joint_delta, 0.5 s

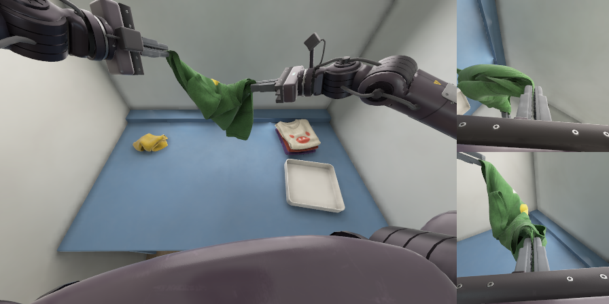R joints 111 83 -102 121 -24 18 91, 536 -161 440, 55 77 -33, 81 -59 -1, 2. L joints 135 60 -108 117 -36 5 44, 564 80 540, 67 -62 -42, 48 -8 88, 3. Torso joints 788. Base. Camera 127 -12 690, 59 -9 -80, -16 -99 0

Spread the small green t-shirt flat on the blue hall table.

R680374557416205549614501 L455519460540555442464501 B500500500
